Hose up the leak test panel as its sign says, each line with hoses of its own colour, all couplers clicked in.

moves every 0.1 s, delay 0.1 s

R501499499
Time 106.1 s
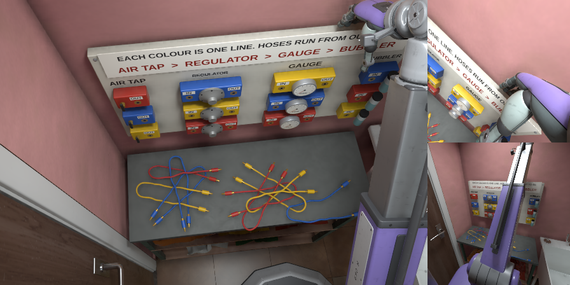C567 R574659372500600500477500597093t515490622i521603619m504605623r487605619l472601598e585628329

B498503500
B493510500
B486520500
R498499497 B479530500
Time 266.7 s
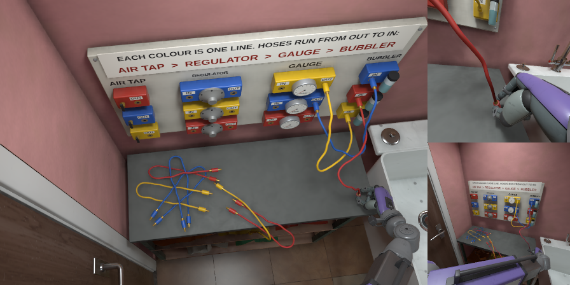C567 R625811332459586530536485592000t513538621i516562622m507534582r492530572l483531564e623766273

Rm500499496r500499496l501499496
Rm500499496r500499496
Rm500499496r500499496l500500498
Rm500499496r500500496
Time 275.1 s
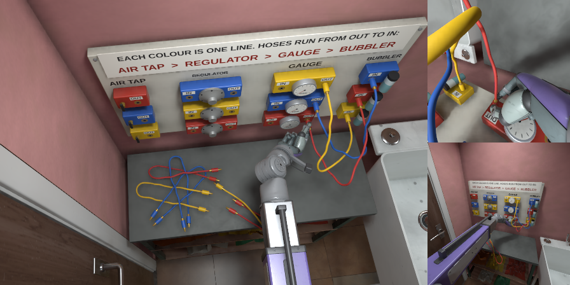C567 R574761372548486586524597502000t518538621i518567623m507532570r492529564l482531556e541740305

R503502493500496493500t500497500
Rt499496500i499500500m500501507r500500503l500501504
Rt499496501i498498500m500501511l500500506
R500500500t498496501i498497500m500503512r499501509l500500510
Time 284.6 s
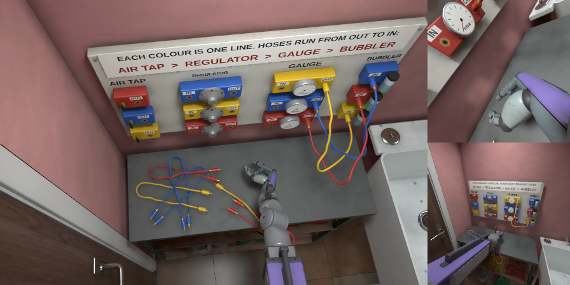C567 R532798355433532567574537557010t515527622i515568623m506537586r491532578l482532570e546766280

R481504490494487486500
R481504489494487485500
R482504488494487485500
R483504488494488485500
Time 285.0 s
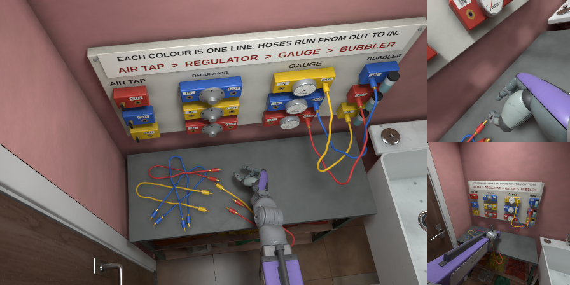C567 R524801350430551550569528567010t515527622i515568623m506537586r491532578l482532570e542762281

R484504487494489484500
R486504487494490484500
R486504486493490484500
R487504487494490484500
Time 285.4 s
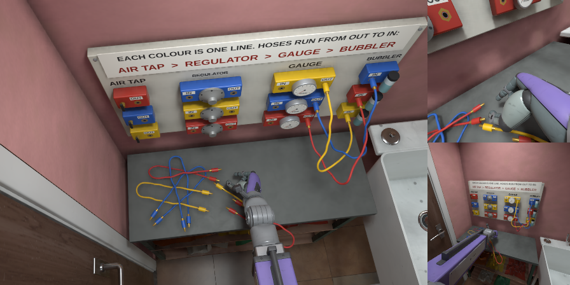C567 R517804345437570535563520575010t515527622i515568623m506537586r491532578l482532570e536758281

R488504488495491484500
R489504488496492485500
R492503490496494488500
R494502492497495492500
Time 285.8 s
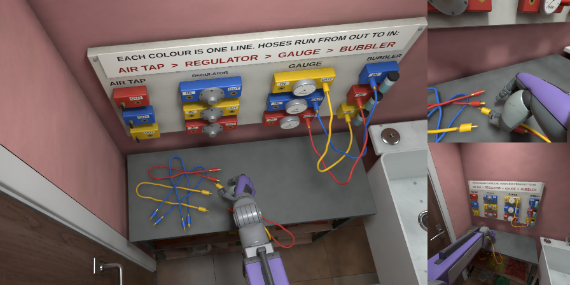C567 R513806339451585522557512581010t515527622i515568623m506537586r491532578l482532570e529755280

R497501496498497496500
hold
hold
hold
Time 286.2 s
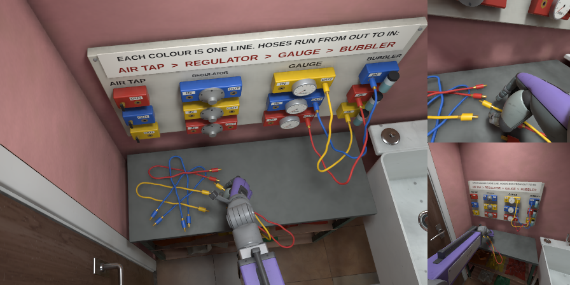C567 R511807337457589517554511583010t515527622i515568623m506537586r491532578l482532570e526754280

hold
hold
R501499500
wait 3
R499507504502502497500
R497515509503503495500
R494519510502503496500
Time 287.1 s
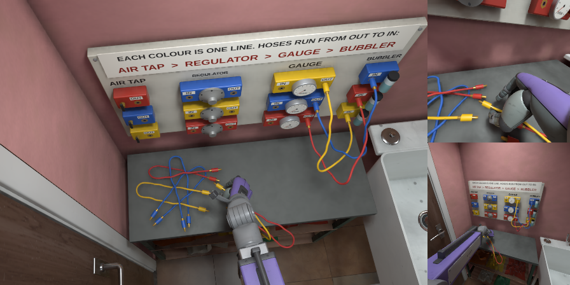C567 R511808338458589518555509583010t515527622i515568623m506537586r491532578l482532570e525755281

R493520508501503498500
R494517505
R496513503
R498507501
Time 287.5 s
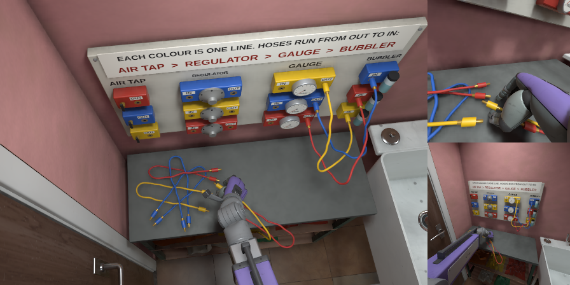C567 R509816342463590521559505581010t515527622i515568623m506537586r491532578l482532570e520762284

R499504500
hold
hold
Rt500502500i500496499
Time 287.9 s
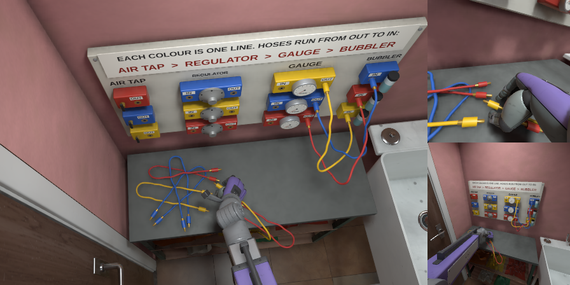C567 R508817342463590522559504581010t515527622i515567623m506537586r491532578l482532570e520763284

Rt500504500i501494499
Ri500496499
Rt500504500i500498500
Rt500504500
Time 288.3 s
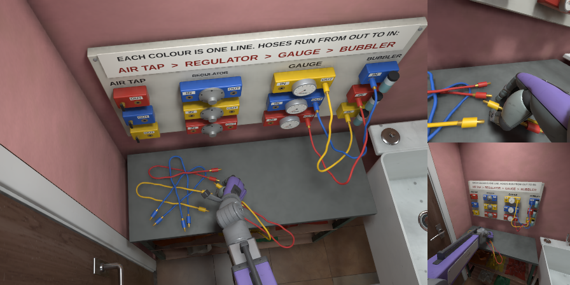C567 R508817342463590522559504581006t516531622i516566623m506537586r491532578l482532570e520764284

R499504500499500500500
R499504500t499503500i500496499
Rt499504500i500495499
Ri500496499
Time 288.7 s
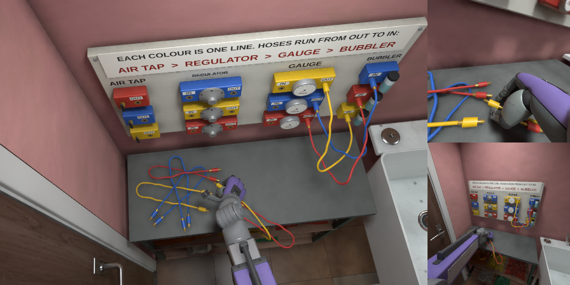C567 R508817342464590522559504581003t516533622i515567623m506537586r491532578l482532570e520764284

Rt499504500i500499500
hold
Rt499503500i499506501
Rt499503499i501500500
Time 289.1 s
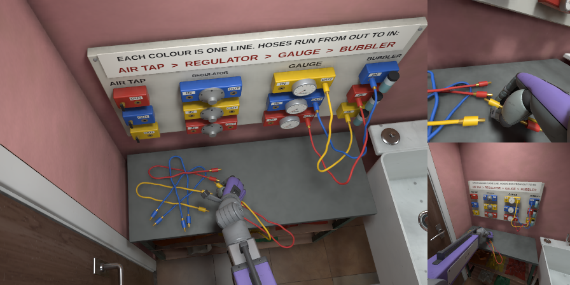C567 R508817342463590521559505581000t516536622i516564622m506537586r491532578l482532570e520763284

Rt501513494i502488497m500499497r500499496l501500498
Rt502524489i504477493m501498496l501499496
Rt503526487i504474491m501498496r500499496l502499496
R499503500m500498496r500499496l502499496
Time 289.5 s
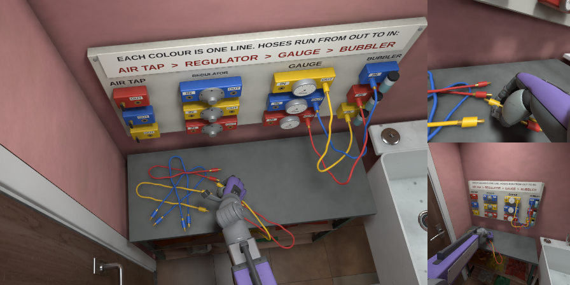C567 R508817342463590522559505581000t516539621i517562622m506535583r491531576l482532567e520764284

R499502500500499501500t503524488m500498496r500499496l502500496
R500500500501500502500m500499496r500499496l501499496
R500497500502500503500m500499496r500499496l501499496
R501492499503500505500m500499496r500499496l500499496
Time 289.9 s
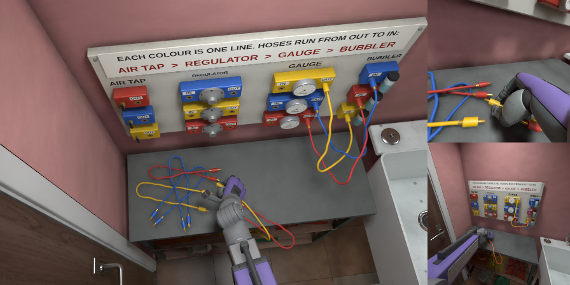C567 R508817342462590523559504581000t516539621i516562622m507534579r492530572l484530562e520764284

R502485499504500507500t502517493i503482495m500499496r500499496
R502480498506501509500t501509497i501490498m500499496r500499496l500500498
R502477499507501510500m500499496r500500496l501501498
R502481499506500508500m500499496r500500496
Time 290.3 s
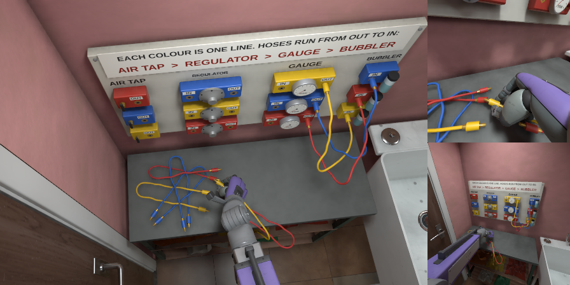C567 R508810342453584529559505581000t516538621i516562622m507532574r492528567l483530558e523762281

R501490499503500504500t502511495i501491498m500500497l500501499
hold
hold
R501500500
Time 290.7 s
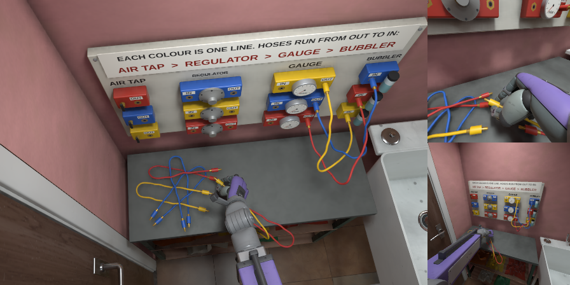C567 R508807342449580532559505581000t516537621i516562622m507532571r492528565l483531556e525760278

hold
hold
R500494500499501505500
R500487500497502509500
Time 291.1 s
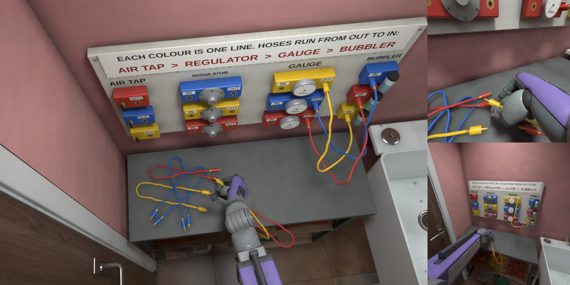C567 R508807342449580532559505581000t516537621i516562622m507532571r492528565l483531556e525760278

R500482501496503513500
R499479501495503516500
R499477501494504518500t501513495i501490497m500500499r500501498
R499475501494504518500t502516494i502487497
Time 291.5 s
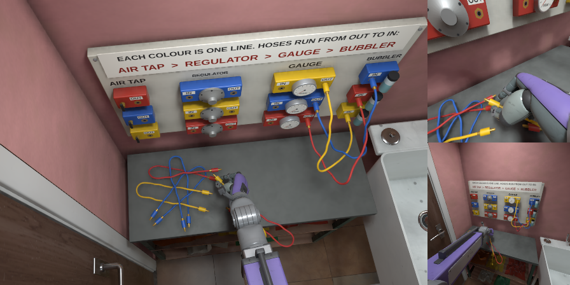C567 R507799342436570530560521577000t516538621i516562622m507532571r492528565l483531556e529755280

R498473501494504518500t502518492i502484495
R499473501494504518500t503519491i503480494
R499472501493504519500t503521490i504476492
R499470501493504519500t504524488i505474491
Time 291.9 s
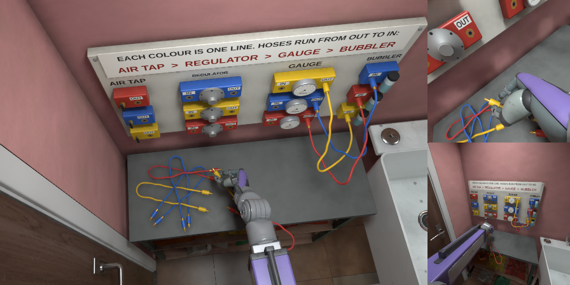C567 R505788343421554529556543571000t516539621i516563622m507532570r492529564l483531556e533748281

R498467500492504518500
R498465500491504517500
R499462500490504517500
R499460499489503516500
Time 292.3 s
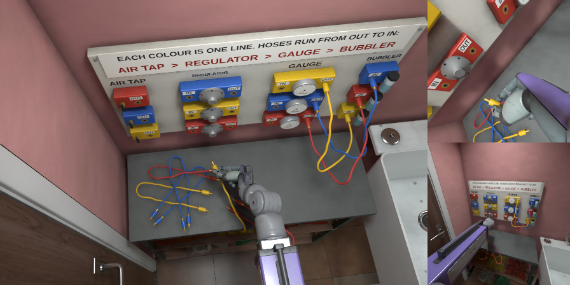C567 R504774343412537529547563561000t516539621i516562622m507532570r492529564l483531556e538739283

R499457499489503516500
R499454499488503515500
R499450498488503515500
R500448497489502514500
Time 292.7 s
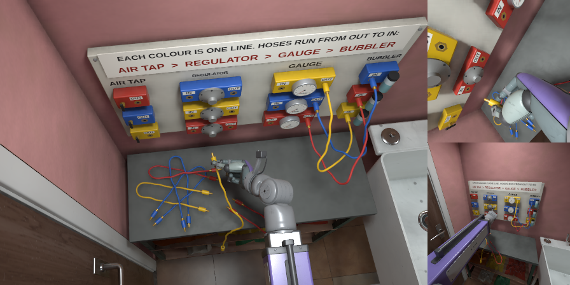C567 R503756343407522529534581548000t516539621i516562622m507532570r492529564l483531556e541727286

R501449497490502512500
R502449497491502510500
R503448497492503508500
R504448497493503507500
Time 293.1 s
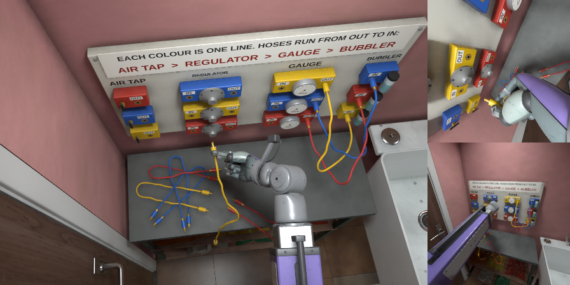C567 R503735342405511530522591534000t516539621i516562622m507532570r492529564l483531556e545711289

R507448499494503506500
R510449500495503505500
R514450503495503504500
R517451507496503503500
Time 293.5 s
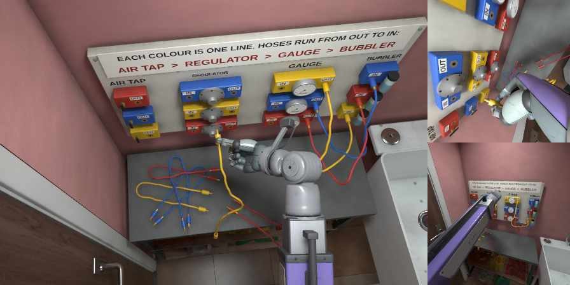C567 R507713341406507534517595525000t516539621i516562622m507532570r492529564l483531556e547695290

R522455512496503502500
R527459515496504502500
R533466518496504501500
R538474520496504501500
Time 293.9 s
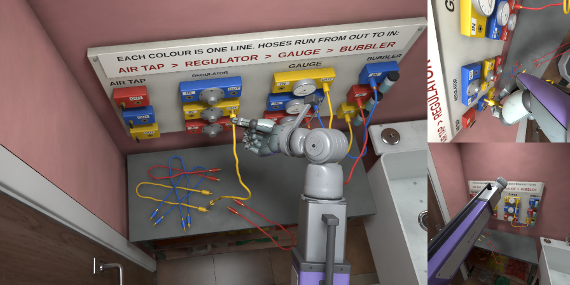C567 R516696347408507539515597518000t516539621i516562622m507532570r492529564l483531556e554678295

R543486522496505500500
R546497522496505500500
R543510522495505500500
R539520522495505500500
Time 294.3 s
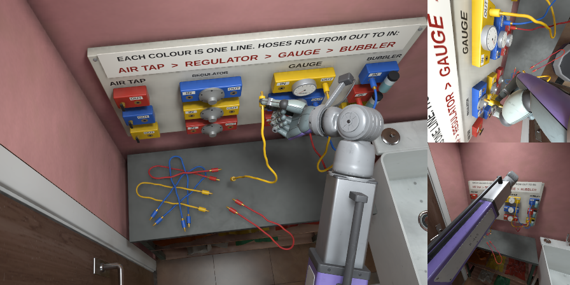C567 R533692355411510544516598512000t516539621i516562622m507532570r492529564l483531556e567671304

R530529520496505499500t503521490i504477492
R522533517496505499500t504523488i505475491
R513530513496504499500
R508523510497503499500
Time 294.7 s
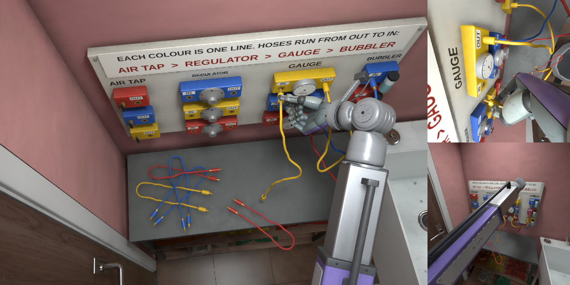C567 R545704363414513549517598504000t515539621i516562622m507532570r492529564l483531556e576678311

R504513505
Rt504520491i504478493
Rt503512495i502487496
Rt502509497i501490498
